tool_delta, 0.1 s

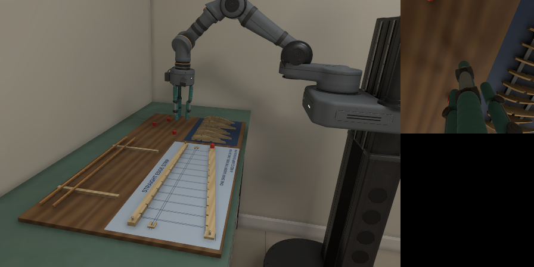R -68 351 1191, -2 100 0, 66 1 75, 38. Base. Camera 1224, 1 34 94, 100 -4 0

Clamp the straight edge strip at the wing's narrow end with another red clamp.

R551515501500501500500 B500500500
